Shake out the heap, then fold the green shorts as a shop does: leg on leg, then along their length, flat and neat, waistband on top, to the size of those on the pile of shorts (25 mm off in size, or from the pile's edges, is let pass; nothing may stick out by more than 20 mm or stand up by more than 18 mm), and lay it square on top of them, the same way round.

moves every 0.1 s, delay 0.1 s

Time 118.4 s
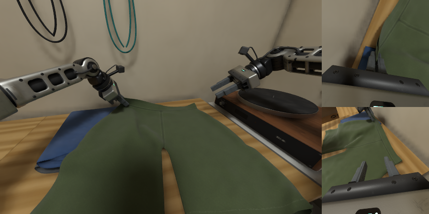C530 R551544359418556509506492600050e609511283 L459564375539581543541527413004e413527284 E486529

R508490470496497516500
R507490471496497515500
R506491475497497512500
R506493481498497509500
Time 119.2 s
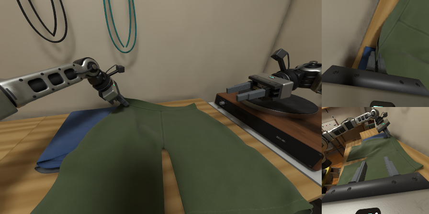C530 R556538341404528500500500600050e620529270 L459564375539581543541527413004e413527284 E486529

hold
R500497500
R500493500e500493500 L500501500e499495500
R500489500e500487500 Le499491500
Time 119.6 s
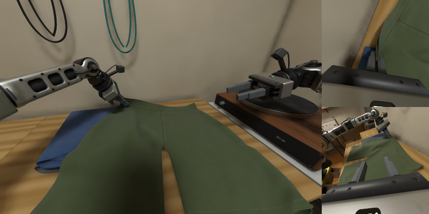C530 R556537341404528500500500600050e620529270 L459564375539581543541527413004e413527284 E486529

R500486500e500485500 Le498491500
R500484500e500484500 Le498492500
R500483500e500484500 Le498492501
R500483500e500483500 L500500500e499491501
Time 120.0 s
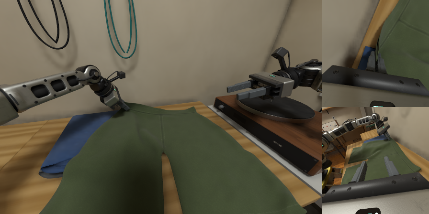C530 R556536341404528500500500600050e620529270 L459570375539581543541527413004e412529284 E486529

R500485500e500484500 Le499491501
R500488500e500487500 Le499493501
R500493500e500491501 L499499501
Re500497500
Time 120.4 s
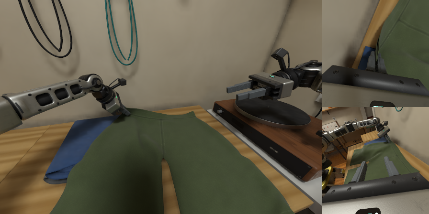C530 R556537341404528500500500600050e620529270 L459577375539581543541527413004e412533284 E486529

L500500500
hold
hold
hold
hold
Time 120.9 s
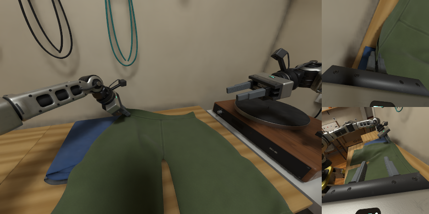C530 R556537341404528500500500600050e620528270 L459577375539581543541527413004e412533284 E486529

hold
R500500500499500500500
R500501499499501499500
R500502498499501499500
R499502498499501499500
R499503498498501498500
